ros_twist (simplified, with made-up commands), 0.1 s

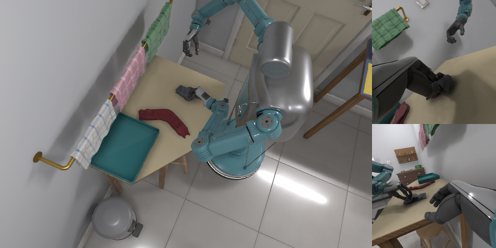R 436 -284 879, -42 72 -55, 80 58 16, 26, tips 15 26 124, 21 67 125, 4 67 125. L 399 -47 827, 48 -33 -81, -67 46 -59, 5, tips 15 -33 125, 21 -52 126, 4 -53 126. Base. Camera 464 761 2213, -3 -41 -91, -99 -14 10

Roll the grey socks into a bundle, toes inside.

right_twist: {linear: {x: 0.000, y: 0.000, z: 0.000}, angular: {x: 0.00, y: 0.00, z: 0.00}}
right_gripper: {position: 0.026}
right_thumb: {thumb_x: 0.000, thumb_y: 0.000, thumb_z: 0.000}
right_index: {index_x: 0.000, index_y: 0.000, index_z: 0.000}
right_middle: {middle_x: 0.000, middle_y: 0.000, middle_z: 0.000}
left_twist: {linear: {x: -0.009, y: 0.016, z: 0.041}, angular: {x: 0.31, y: 0.38, z: 0.00}}
left_gripper: {position: 0.000}
left_thumb: {thumb_x: 0.000, thumb_y: 0.000, thumb_z: 0.000}
left_index: {index_x: 0.000, index_y: 0.000, index_z: 0.000}
left_middle: {middle_x: 0.000, middle_y: 0.000, middle_z: 0.000}
cmd_vel: {linear: {x: 0.000, y: 0.000}, angular: {z: 0.00}}
